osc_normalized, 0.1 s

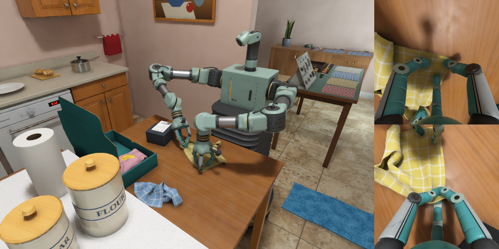R 449 -145 28, 31 57 -76, 55 -76 -34, 0, tips 0 -2 146, 5 4 149, -7 8 150. L 522 16 15, 0 0 -100, 92 39 0, 34, tips 0 24 147, 22 -13 146, -22 -13 146. Base. Camera 1215 463 710, -69 -53 -50, -61 80 -1

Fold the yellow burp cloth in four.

[0.002, 0.003, -0.001, 0.000, 0.000, 0.000, 0.26, 0.000, 0.000, 0.000, 0.000, 0.000, 0.000, 0.000, 0.000, 0.000, 0.000, 0.000, 0.000, 0.000, 0.000, 0.000, 0.63, 0.000, -0.022, 0.000, -0.014, 0.007, 0.001, 0.015, 0.007, 0.001, 0.000, 0.000, 0.000]
